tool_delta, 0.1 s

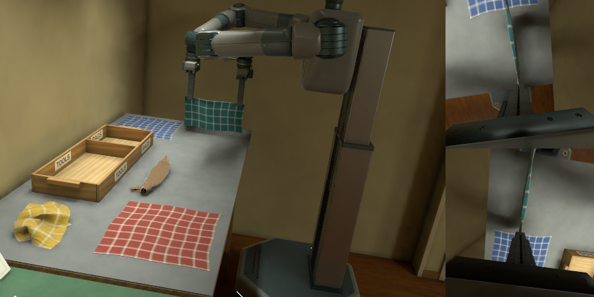R -107 436 1890, 0 100 -1, -14 -1 -99, 2. L 123 436 1858, 0 100 0, 14 0 99, 2. Base. Camera 604, 3 34 94, 99 -10 0

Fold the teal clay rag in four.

R500500500500500500498 L500500500500500500498 B500500500
